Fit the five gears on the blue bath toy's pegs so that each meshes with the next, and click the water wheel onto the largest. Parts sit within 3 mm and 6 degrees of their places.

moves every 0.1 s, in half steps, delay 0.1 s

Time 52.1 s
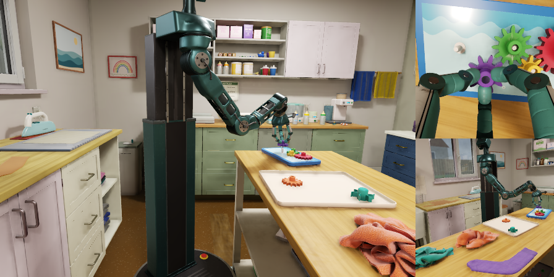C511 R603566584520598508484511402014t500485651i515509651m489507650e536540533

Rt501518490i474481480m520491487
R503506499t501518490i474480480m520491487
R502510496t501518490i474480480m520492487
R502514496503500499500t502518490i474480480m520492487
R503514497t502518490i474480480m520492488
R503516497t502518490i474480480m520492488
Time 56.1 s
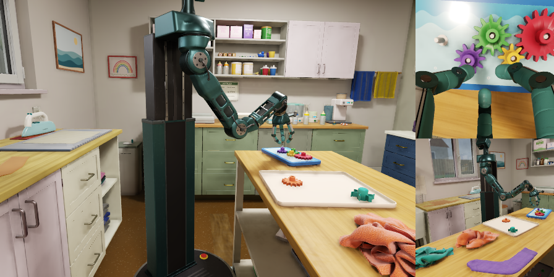C511 R600563569523597507477513404032t500476652i521512653m479512652e532545526

R482506401499526497500
R482508401499528497500
R482508401498530499500
R482508399498532499500
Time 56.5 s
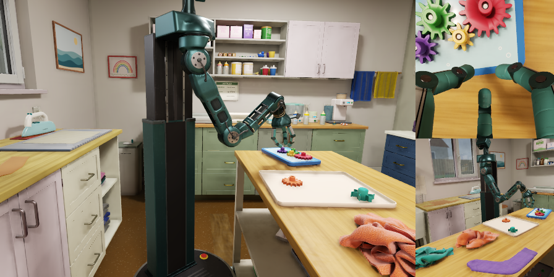C511 R595564545526597501455513412032t500476652i521512653m479512652e523551517

R484508400498532499500
R486510400496532498500
R487510403499532497500
R490510402499532497500
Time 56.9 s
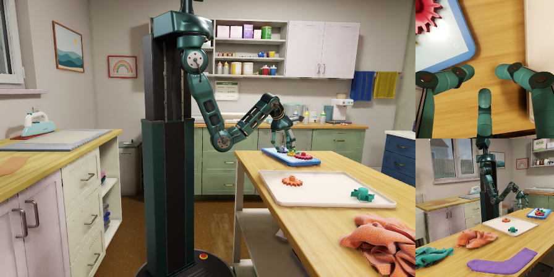C511 R591564526527596495437514423032t500476652i521512653m479512652e515555510

R490510402498530499500
R492512403498528499500
R493514404498526499500
R495520404497524501500
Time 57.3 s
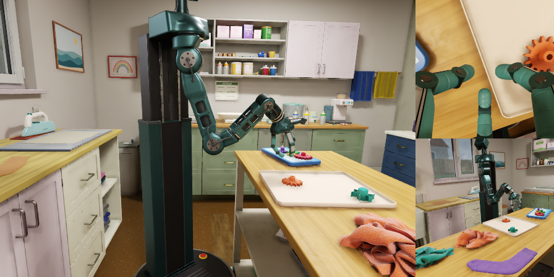C511 R585565504528595489423516438032t500476652i521512653m479512652e511556505

R500524409497520501500
R503532416497516501500
R504534430498512499500
R504530450
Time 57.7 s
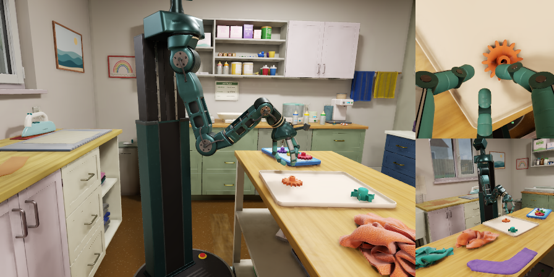C511 R583570486526595485416515448032t500476652i521512653m479512652e508557502

R502520466
R499510482
hold
hold
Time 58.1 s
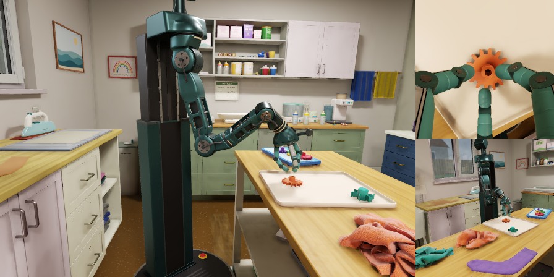C511 R583572481527595484416515449032t500476652i521512653m479512652e506557501

hold
hold
hold
R510508498
